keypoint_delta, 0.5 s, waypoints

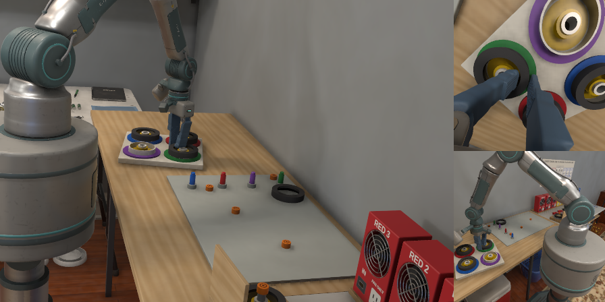R -98 628 1792, 0 100 0, -64 0 77, 21. Base. Camera 676, 4 33 94, 99 -11 0

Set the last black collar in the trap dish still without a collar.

R502460498500501500500500500 B500500500
